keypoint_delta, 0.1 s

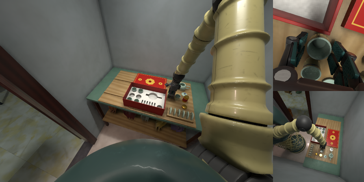R 337 670 588, 0 100 0, 30 0 95, 57. Base. Head -14 47. Camera 732, 0 73 69, 100 0 0

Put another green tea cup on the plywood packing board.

R501493500499499501499499501 B500500500 E501500
